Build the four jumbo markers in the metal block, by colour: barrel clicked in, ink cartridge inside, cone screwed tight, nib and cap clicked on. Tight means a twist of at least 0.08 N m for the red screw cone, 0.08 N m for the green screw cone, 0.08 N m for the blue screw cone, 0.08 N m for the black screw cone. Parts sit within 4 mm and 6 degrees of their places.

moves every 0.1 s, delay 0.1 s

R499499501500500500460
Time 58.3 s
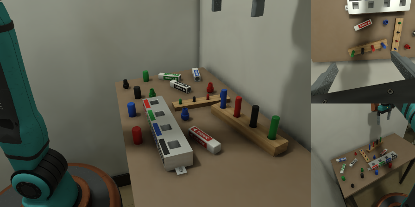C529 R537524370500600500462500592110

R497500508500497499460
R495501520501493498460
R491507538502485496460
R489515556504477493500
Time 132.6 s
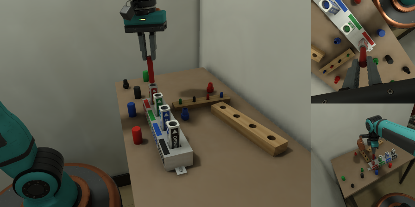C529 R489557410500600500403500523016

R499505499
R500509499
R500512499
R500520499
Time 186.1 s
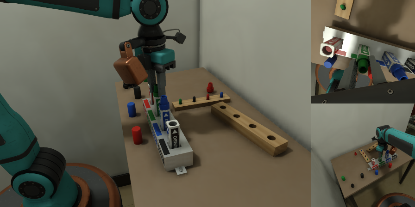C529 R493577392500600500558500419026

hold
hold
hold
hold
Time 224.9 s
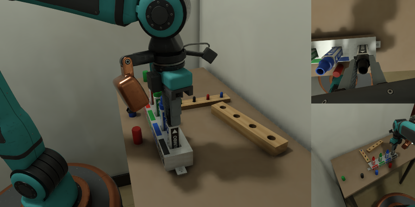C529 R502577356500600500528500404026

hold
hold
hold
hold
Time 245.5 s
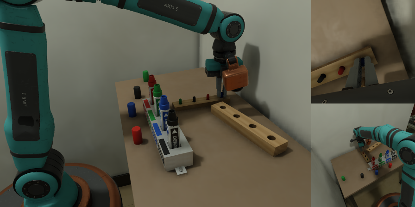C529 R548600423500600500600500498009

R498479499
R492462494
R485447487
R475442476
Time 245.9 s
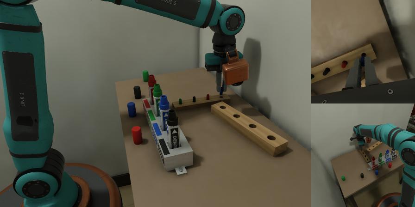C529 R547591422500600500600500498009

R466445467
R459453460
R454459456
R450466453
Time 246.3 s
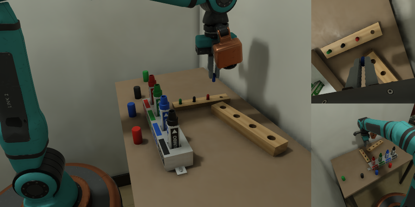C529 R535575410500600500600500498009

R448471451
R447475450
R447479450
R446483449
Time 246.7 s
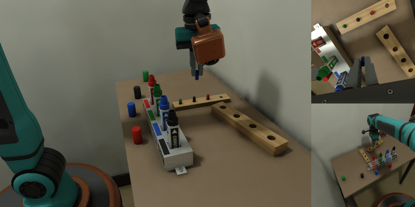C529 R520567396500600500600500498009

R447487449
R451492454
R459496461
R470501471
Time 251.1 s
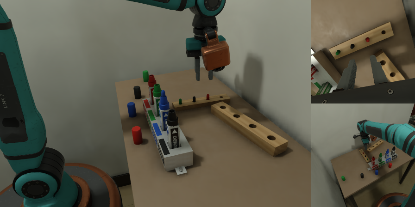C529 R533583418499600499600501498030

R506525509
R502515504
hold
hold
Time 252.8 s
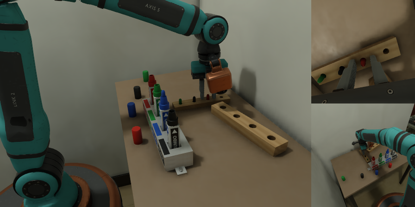C529 R536600421500600500600500498030

hold
hold
R499498500
R499491500
R498481500
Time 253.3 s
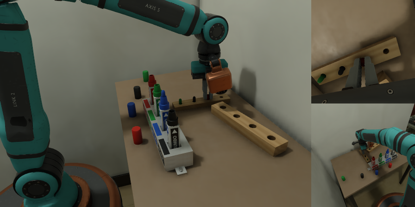C529 R536600421500600500600500498009

R494464499
R488450497
R478443495
R467443492
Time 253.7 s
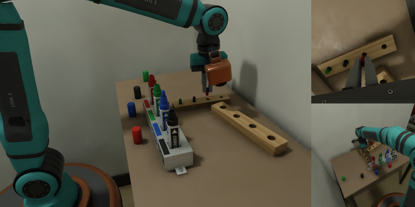C529 R535592421500600500600500498009

R458448490
R451454489
R445461488
R441467487
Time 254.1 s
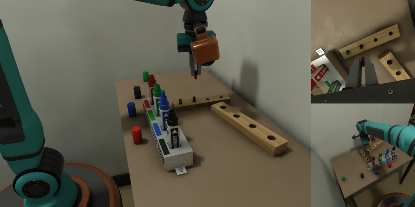C529 R521573418500600500600500498009

R438473486
R437478485
R443486487
R451492488
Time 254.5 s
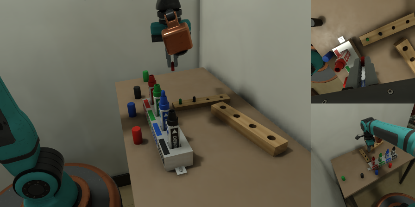C529 R501564413500600500600500498009

R464500492
R476504494
R486504497
hold
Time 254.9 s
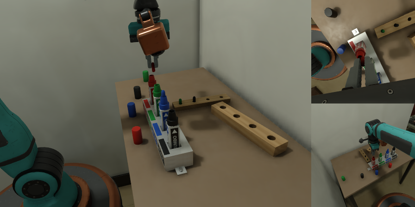C529 R490564411500600500600500498009

hold
hold
hold
R500502499
R500504499
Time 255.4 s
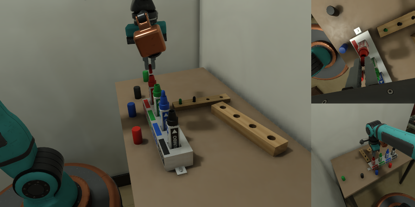C529 R489565410500600500600500498009

R500507500
R499508500
R499510500
R499511500
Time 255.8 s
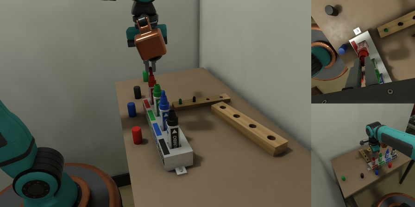C529 R489567410500600500600500498009

R499511500
R499510500
R499507499
hold
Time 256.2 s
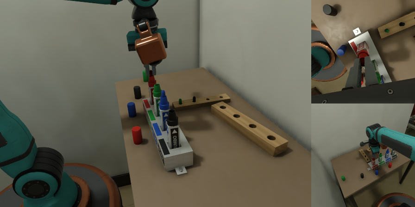C529 R489570410500600500600500498009

hold
R499507500
hold
hold
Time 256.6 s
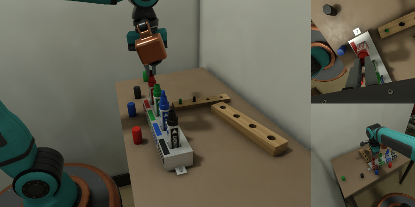C529 R489570410500600500600500498009

hold
hold
hold
hold
hold
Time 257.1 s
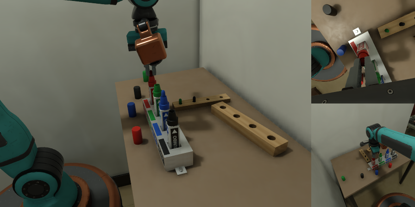C529 R489570410500600500600500498009

hold
R499503499
R499500499500500500517
R499499500
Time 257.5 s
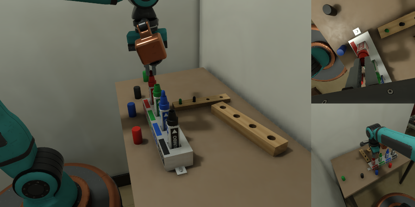C529 R489570410500600500600500498009

R499498500
hold
R499496499
R499490499
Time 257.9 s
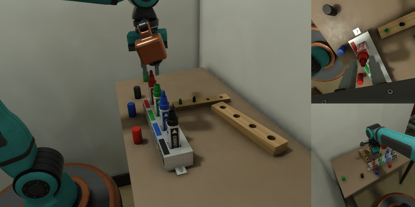C529 R489570410500600500600500498026

R502482500500500500504
R514476504
R528478509
R541497513
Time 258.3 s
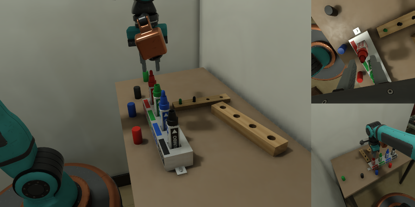C529 R491564411500600500600500498030

R546521515
R543543514
R535556511
R524558507
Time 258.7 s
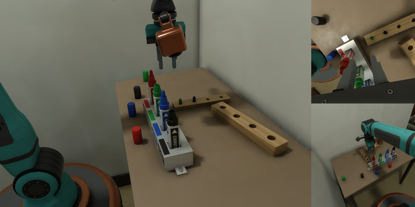C529 R504569415499600499600501498030

R515554505
R507543502
R503531501
R501518500
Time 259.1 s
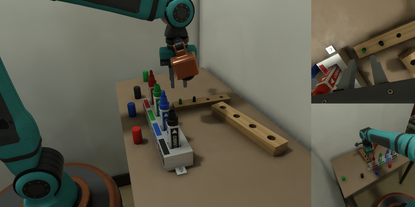C529 R511587417499600500600501498030

R500508500
hold
hold
hold
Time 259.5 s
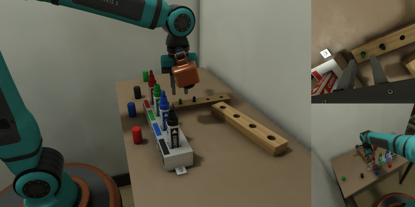C529 R511592417500600500600500498030

R499507500
R499515500
R499521500
R499521500
R499516499
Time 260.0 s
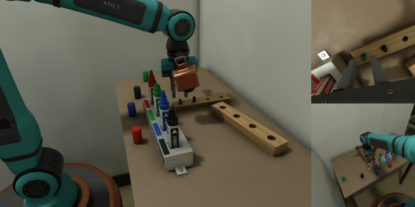C529 R511596417500600500600500498030

R499510499
R499505500
hold
R499500500
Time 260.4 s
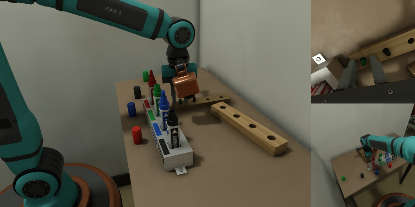C529 R511600417500600500600500498030

hold
R500499500500500500470
hold
hold
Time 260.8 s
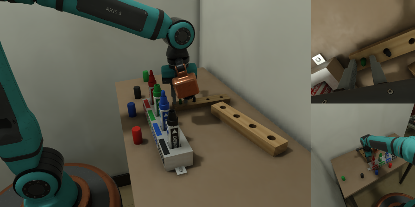C529 R511600417500600500600500498009

R499499500
R499495500
R499488500
R498474498
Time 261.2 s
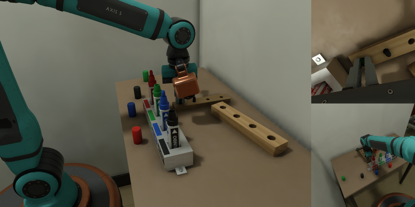C529 R511600417500600500600500498009

R496458496
R493446491
R489441485
R484442478
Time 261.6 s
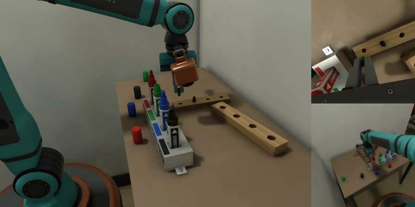C529 R510585415500600500600500498009

R479446472
R474452466500500500500
R470459460
R469468459
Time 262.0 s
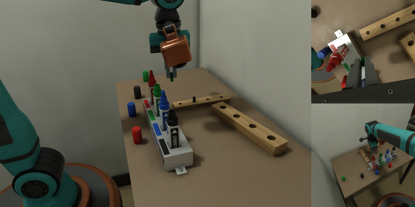C529 R502569405500600500600500498009

R471479461
R477489468
R483499478
R490503487
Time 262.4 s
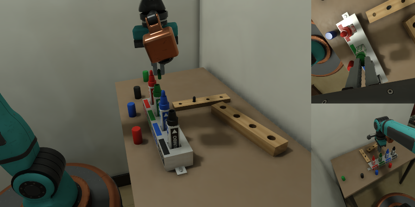C529 R495564394500600500600500498009

hold
R497501497
R498500499
hold
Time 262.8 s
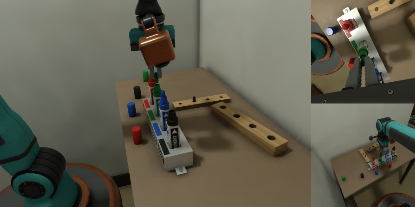C529 R493565392500600500600500498009

hold
R499502500
R499504500
R499507500
R499508500
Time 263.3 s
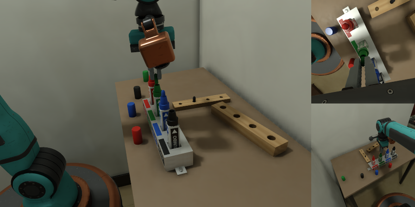C529 R493566392500600500600500498009

R500510500
R500511500
R499511500
R499510499
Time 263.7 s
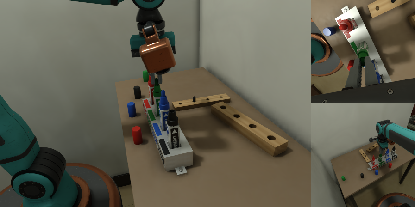C529 R493569392500600500600500498009

R499508500
hold
hold
R499507500
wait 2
R499503500
R499500500500500500517
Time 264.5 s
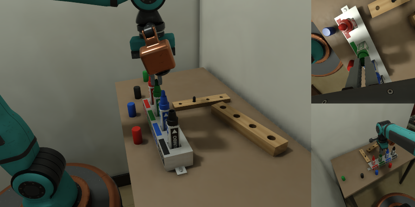C529 R493570392500600500600500498009

R499499500
hold
hold
R499496499
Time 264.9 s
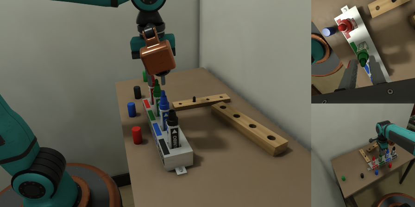C529 R493570392500600500600500498026

R499490500
R501483502500500500504
R511478511
R523479522
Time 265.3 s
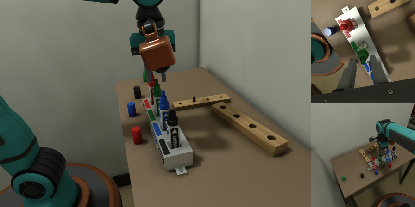C529 R494566393500600500600500498030

R536492532
R543507539
R545522541
R544532541
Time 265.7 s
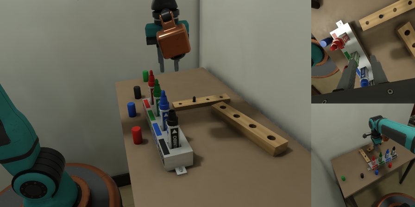C529 R505565402500600499600500498030

R542540539
R538546535
R530548528
R521546520
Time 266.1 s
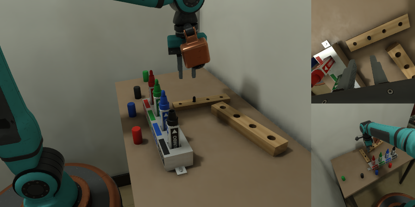C529 R520580416500600499600500498030

R512538513
R506529507
R502517503
hold
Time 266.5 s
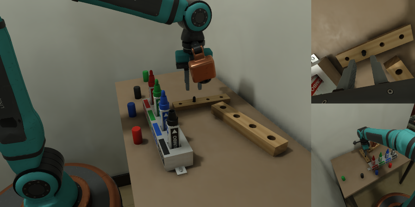C529 R523591419500600499600500498030

R500502500
hold
hold
hold
R499507500
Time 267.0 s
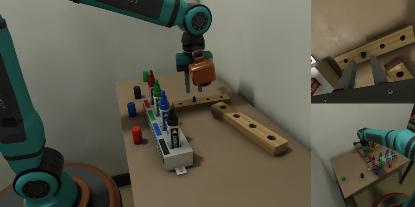C529 R523592419500600500600500498030

R500515499
R500520499
R500520499
R499516500
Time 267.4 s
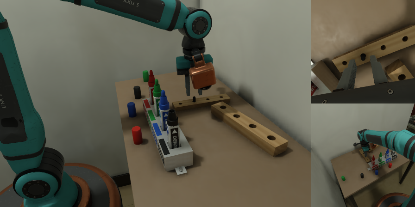C529 R524596419500600500600500498030

R499510500
hold
hold
R499500500
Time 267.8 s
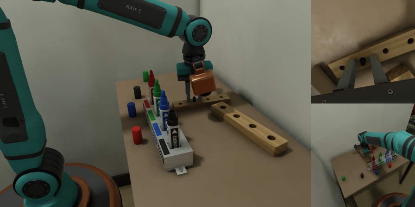C529 R524600419500600500600500498030

R499499500500500500470
hold
R499499500
hold
hold
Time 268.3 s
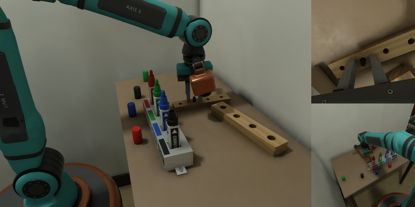C529 R524600419500600500600500498017

hold
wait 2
R499494500
R499486500
R498472496
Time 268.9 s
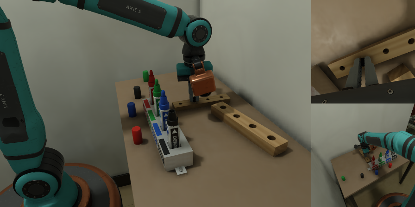C529 R524600419500600500600500498009

R495455488
R491445477
R487444465
R483449455
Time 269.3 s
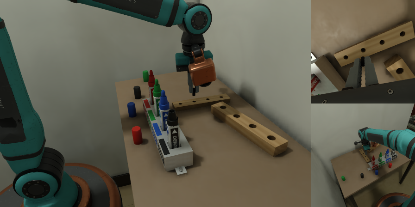C529 R522586415500600500600500498009

R481456446
R479462441
R478468438
R477473436
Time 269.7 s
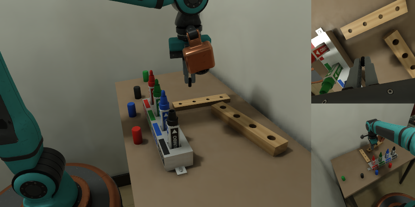C529 R517574400500600500600500498009

R476477434
R476481433
R475485432
R477490436
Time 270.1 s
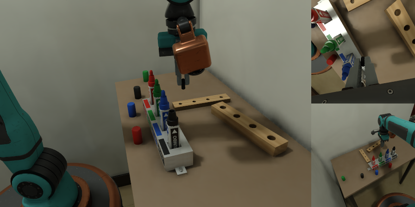C529 R509565377500600501600500498009

R479494443
R484499455
R488503469
R493505481
